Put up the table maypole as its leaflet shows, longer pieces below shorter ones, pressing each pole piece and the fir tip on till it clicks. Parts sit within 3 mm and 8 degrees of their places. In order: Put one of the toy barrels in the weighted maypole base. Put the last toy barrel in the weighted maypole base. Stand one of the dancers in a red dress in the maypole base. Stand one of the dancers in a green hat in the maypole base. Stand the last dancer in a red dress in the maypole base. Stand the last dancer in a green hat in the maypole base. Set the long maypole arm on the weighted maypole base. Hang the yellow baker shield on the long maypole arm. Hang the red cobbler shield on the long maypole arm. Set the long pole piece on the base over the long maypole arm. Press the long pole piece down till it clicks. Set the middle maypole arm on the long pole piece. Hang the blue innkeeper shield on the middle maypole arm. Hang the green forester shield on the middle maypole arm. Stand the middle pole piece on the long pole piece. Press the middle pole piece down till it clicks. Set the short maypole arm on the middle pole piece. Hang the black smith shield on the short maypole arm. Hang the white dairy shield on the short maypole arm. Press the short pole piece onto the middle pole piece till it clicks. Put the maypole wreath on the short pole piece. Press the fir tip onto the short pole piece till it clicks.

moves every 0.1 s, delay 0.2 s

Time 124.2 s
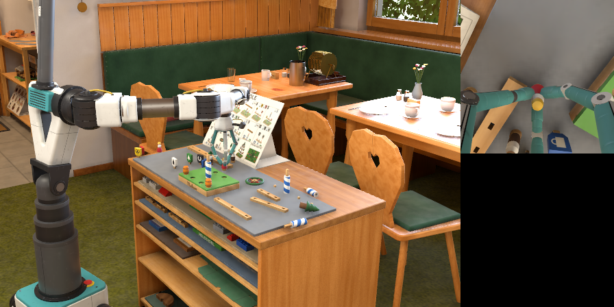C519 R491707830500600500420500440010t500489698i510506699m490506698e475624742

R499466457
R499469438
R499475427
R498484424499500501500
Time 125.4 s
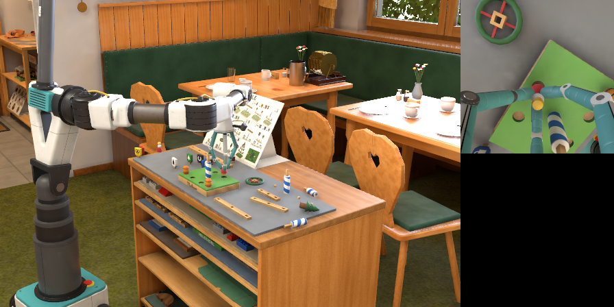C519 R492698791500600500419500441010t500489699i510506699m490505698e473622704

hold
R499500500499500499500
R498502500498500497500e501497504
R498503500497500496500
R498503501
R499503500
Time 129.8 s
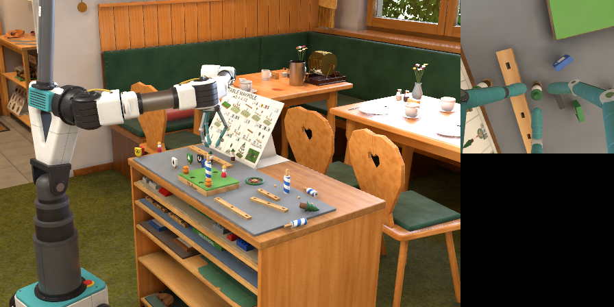C519 R477693845500600499402500520033t500477699i520511699m480511700e472618757

hold
hold
hold
R498507499
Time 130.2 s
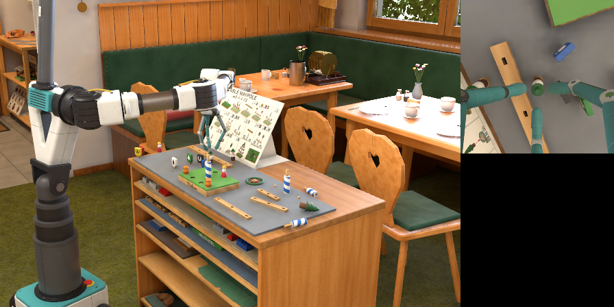C519 R477696847500600500403500524033t500477699i520511699m480511700e472619757

R498516499
R498524499
R499527499
R499525499
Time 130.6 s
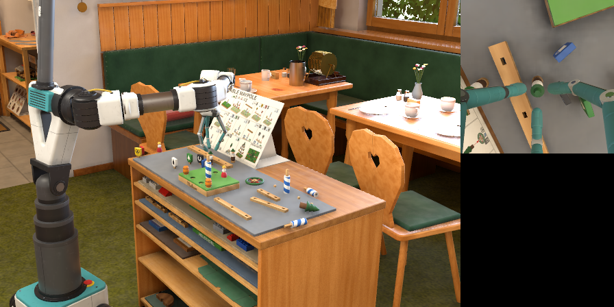C519 R477699847500600500403500524033t500477699i520511699m480511700e472621757

R499521500
R498513500
R498506500
hold
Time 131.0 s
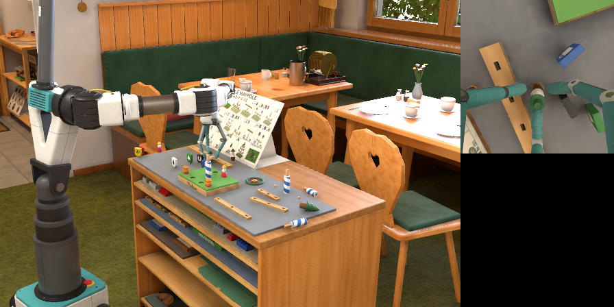C519 R477707846500600500403500524033t500477699i520511699m480511700e472624757

hold
hold
Rt500504500i496498500m505498500
hold
Rt500504500i496498500m505498500
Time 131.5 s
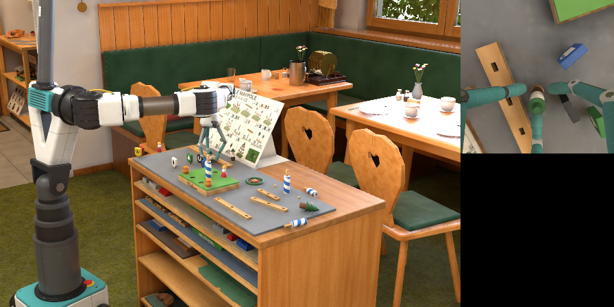C519 R477708846500600500403500524031t500478699i519511699m481511700e472625757

Rt500504500i496498500m504497500
Ri496498500m504497500
Rt500504500i496498500m504497500
Rt500504500i496498500m505498500
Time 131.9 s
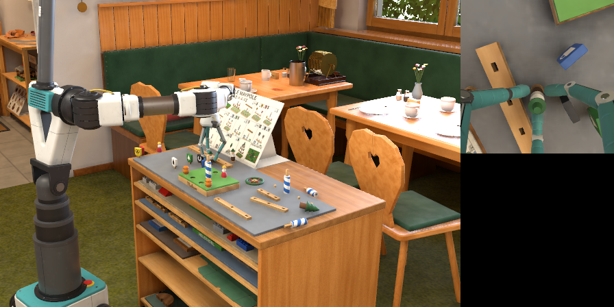C519 R477708846500600500403500524018t500484699i513508699m487507700e472625757

Rt500499501i499500500m501500500
Rt500503499i494496498m506497498
Rt500508497i489493495m511493495
Rt500511496i486492494m514492494
hold
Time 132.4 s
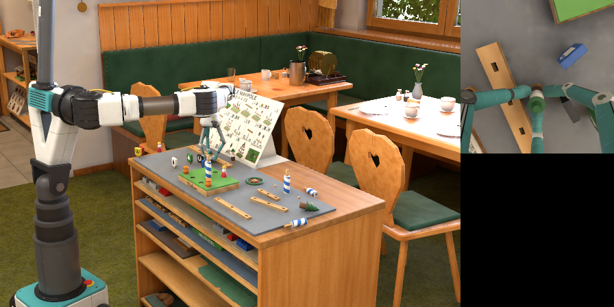C519 R477708846500600500403500524015t500485699i512507700m489506700e472625757

hold
Rt500509497
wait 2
R499488500
R499477498e500488498
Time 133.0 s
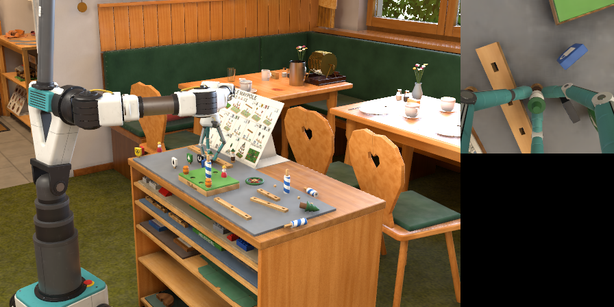C519 R477708846500600500403500524013t500486699i511507699m490506699e472625757

R500461492500501500500
R501454482500503500500
R504458462500505500500
R507469442500507500500
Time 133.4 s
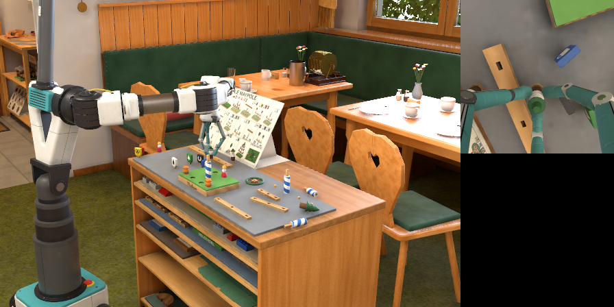C519 R477698844500600500403500525013t500486699i511507699m490506699e473619755

R509483428499508500500
R510492423499508500500
R509503426499508500500
R507511433499507500500m513491494
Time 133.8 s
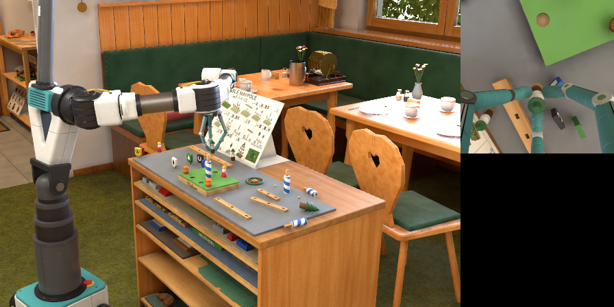C519 R480691824500600501406500533013t500486699i511507699m490506699e476616734

R504518451500506500500
R502521470
R500516486
R499509495499501500500
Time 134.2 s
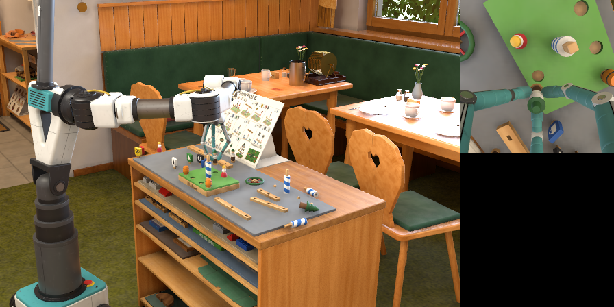C519 R482696806500600501408500540013t500486699i511507699m490505699e475619717

R499502499
hold
hold
hold
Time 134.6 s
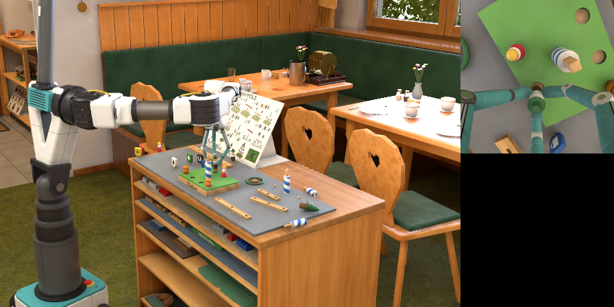C519 R483699804500600500409500540013t500486699i511507699m490505699e475620716

R498499500
R497502501
R497504502
R497505501
R498505501i488492495
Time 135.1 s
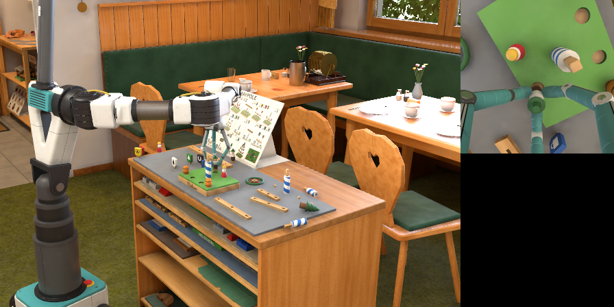C519 R482699805500600500409500540013t500486699i511507699m490505699e475621716

R498504500
R499505500e500499499
R499505500
R499504500
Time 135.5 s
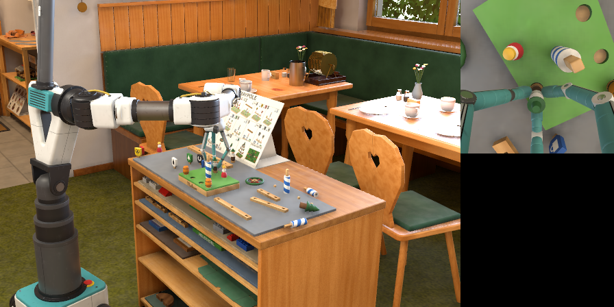C519 R482702805500600500409500540013t500485699i511506699m490505699e475621716

hold
hold
hold
Rt500507498i492495497m508495497
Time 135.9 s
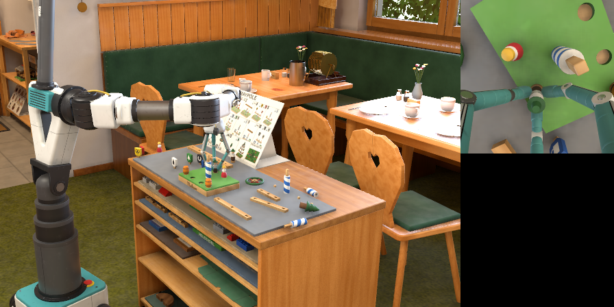C519 R482703805500600500409500540014t500485699i511506699m489506699e475621716

Rt500502499i498499499m502499499
Rt500499500i501500500m499500500
Rt500498500i501501500m499500500
Rt500498500i502501500m499501500
Rt500498500i502501500m498501500
Rt500495500i505503500m494504500
Rt500496500i505503500m494504500
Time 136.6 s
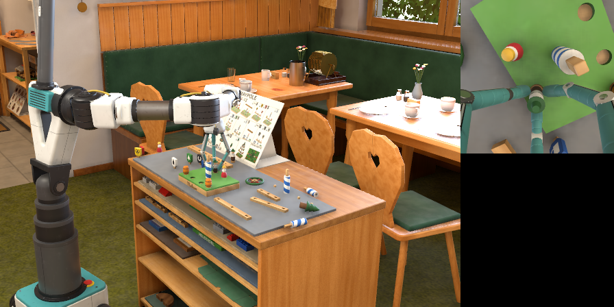C519 R482703805500600500409500540019t500482699i514508699m487507699e475621716

hold
hold
hold
hold
hold
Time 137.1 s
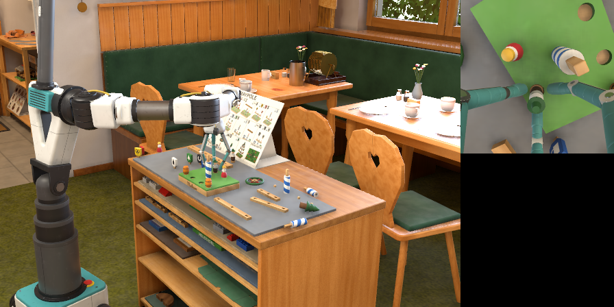C519 R482703805500600500409500540030t500478699i519511699m481511699e475621716

R498498500
R498495500
R498486500
R498474501
R495458505500501500500
R489452514500502500500
R476460531500504500500
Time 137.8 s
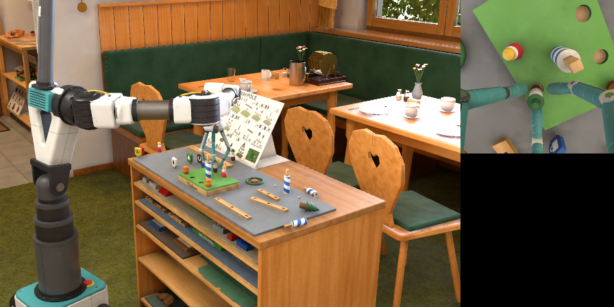C519 R482698805500600500409500540030t500478699i519511699m481511699e475619716

R463474548500505500500
R454487560500506500500e501491559
R451494565500507500500e498493565
R450497566500507500500e494494567
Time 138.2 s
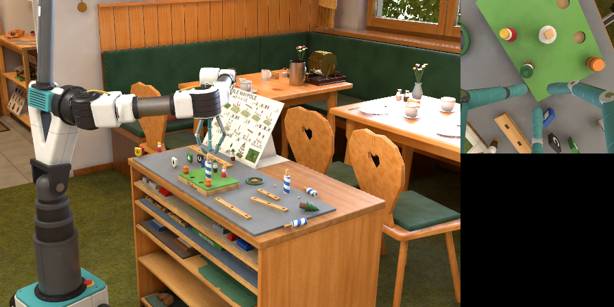C519 R475686815500600500410500544030t500478699i519511699m481511699e476614729

R449500565500508500500e489496570
R449502565500508500500e485498569
R449503565501507500500e481500569
R450505565501507500500
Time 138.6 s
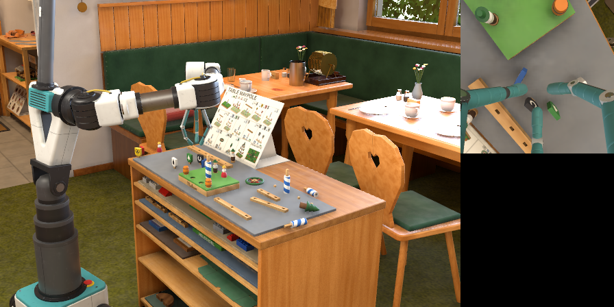C519 R459686837500600499414500552030t500478699i519511699m481511699e473612753

R450506565501507500500
R450507565501507500500
R450508564501507500500
R450510564501507500500
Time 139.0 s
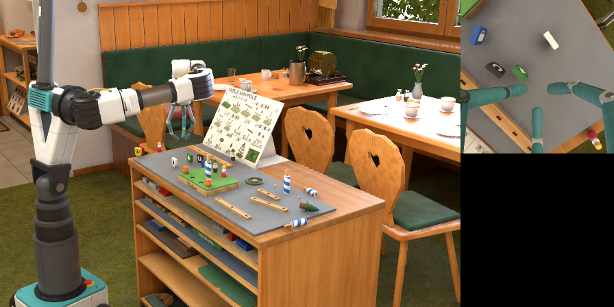C519 R443688858500600499419500559030t500478699i519511699m481511699e464613775

R451513563501508500500
R454516559501507500500
R460519552501506499500
R471520538501505499500
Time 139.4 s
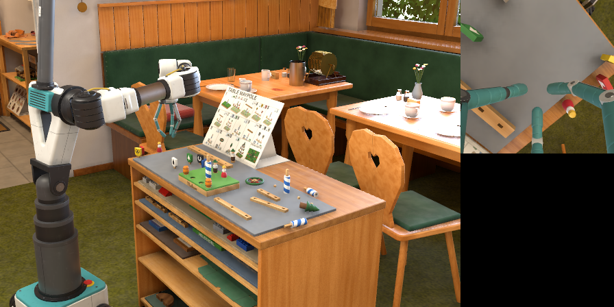C519 R427692879500600499424500565030t500478699i519511699m481511699e449616796

R481519523
R490514511501502500500
hold
hold
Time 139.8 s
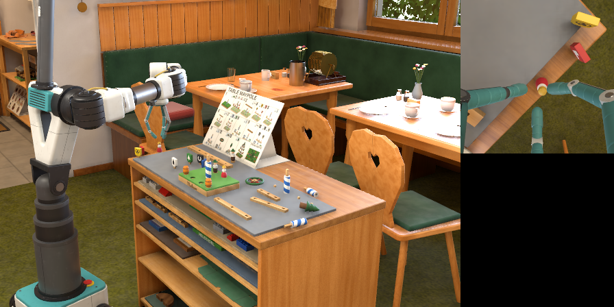C519 R418698892500600499428500569030t500478699i519511699m481511699e439620805

hold
hold
hold
R498511499
R498522498
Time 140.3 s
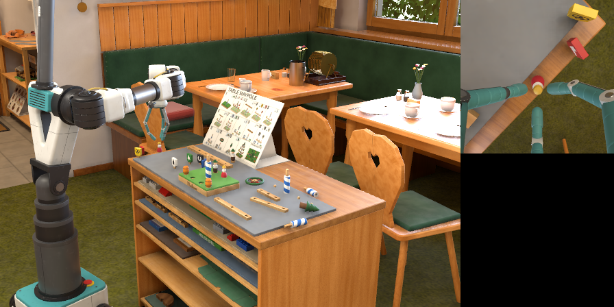C519 R417699892500600500428500569030t500478699i519511699m481511699e439621805

R498530498
R499528499
R499519499
hold
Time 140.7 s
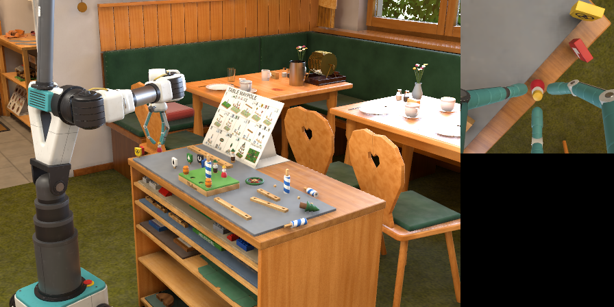C519 R417706892500600500428500569030t500478699i519511699m481511699e440625806

hold
hold
hold
hold
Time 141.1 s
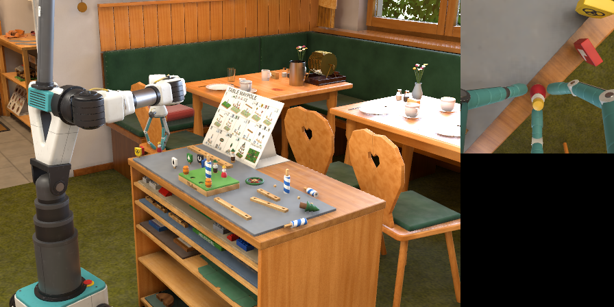C519 R417710892500600500428500569030t500478699i519511699m481511699e439626806

R498499500t500501500i498499500m502499500
Rt500504500i496498500m504498500
Rm504498500
Rt500504500i496498500m504498500
Rt500504500i496498500m504498500
Ri496498500m504498500
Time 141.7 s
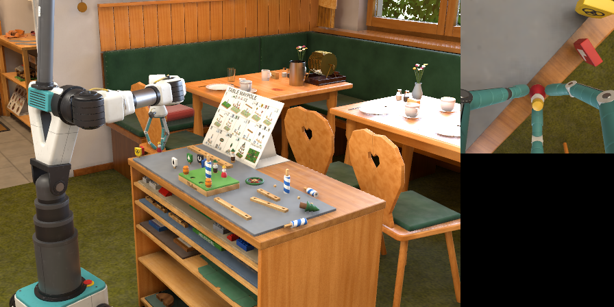C519 R417710892500600500428500569022t500482699i515509699m485509699e439626806

Rt500504500i496498500m504497500
Rt500504500i496498500m504497500
Ri500499500m500499500
Rt500502499i496497498m505498498
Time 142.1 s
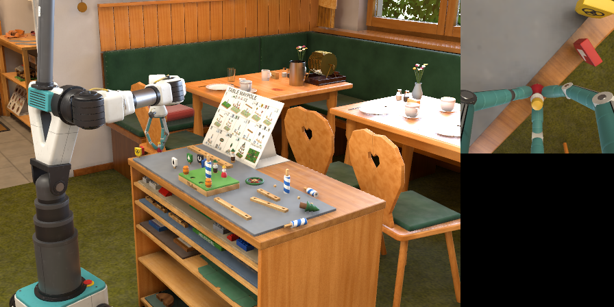C519 R417710892500600500428500569013t500487699i511507700m489506700e439626806

Rt500506498i490494496m510495496
Rt500509496i485492494m515492494
hold
Ri487493495
hold
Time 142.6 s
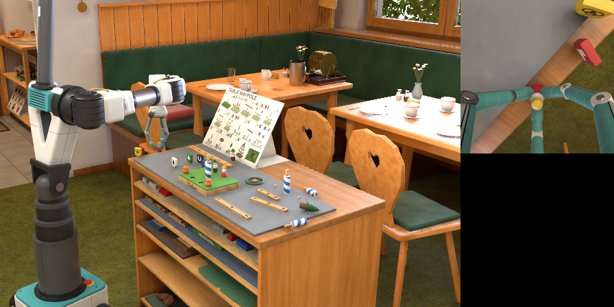C519 R417710892500600500428500569009t500489698i510505699m491505699e439626806

hold
hold
hold
R499500499
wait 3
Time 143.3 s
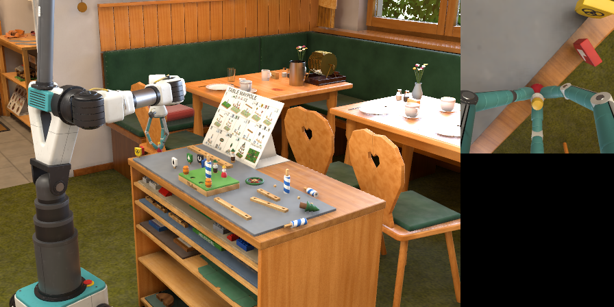C519 R417710892500600500428500569009t500489698i510505699m491505699e439626806

R499490499
R500479498
R502462492
R506450483
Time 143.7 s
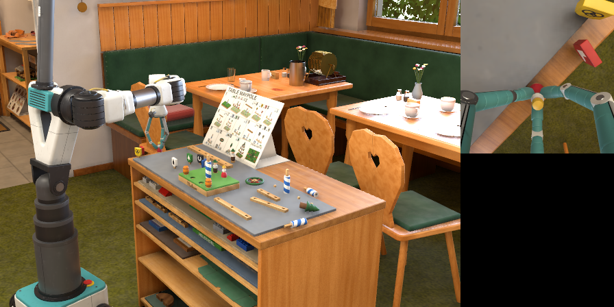C519 R417708891500600500428500569009t500489698i510505699m491505699e440625805

R512446468
R518448455i486494495
R523456443
R526463437
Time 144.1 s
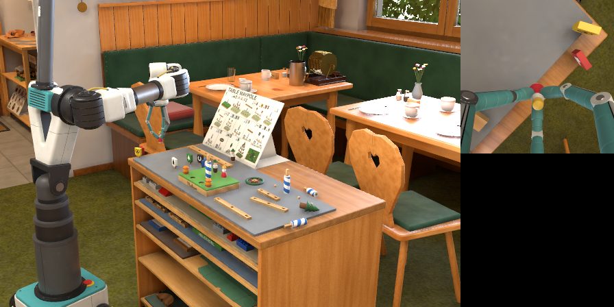C519 R421692883500600501428500569009t500489698i510506699m491505699e448616797

R527471432e540481440
R528476430
R528482428
R529486428
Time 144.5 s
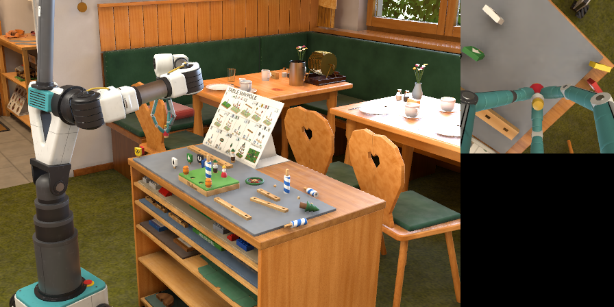C519 R430682862500600501428499569009t500489698i510506699m491505699e462609778

R530490427
R530493427
R529498427
R529502427
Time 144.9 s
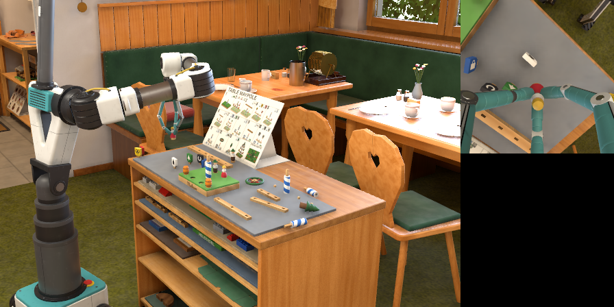C519 R440678838500600501428499569009t500489698i510506699m491505699e472608754

R529506428
R529510428e503511422
R528516429
R527523432
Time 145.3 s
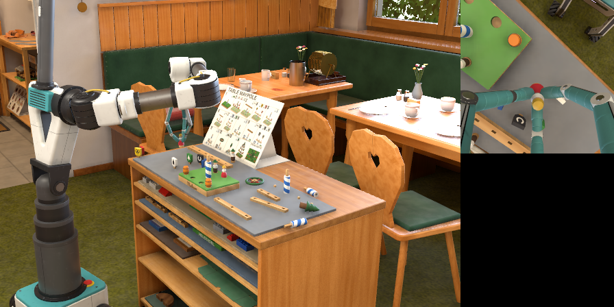C519 R451680814500600501428499569009t500489698i510506699m491505699e475611728

R524532441
R519539452
R512539468
R506533482
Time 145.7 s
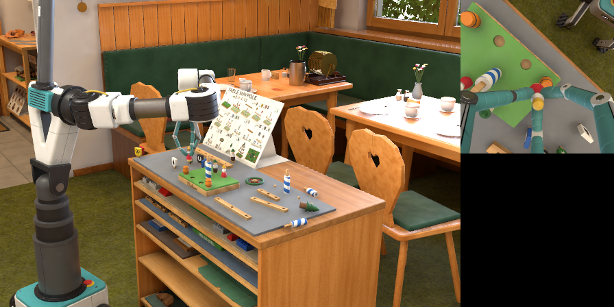C519 R459689794500600501428499569009t500489698i510506699m491505699e473617706

R501520493
R499510498
Rt500507498i486493494m514494494
hold
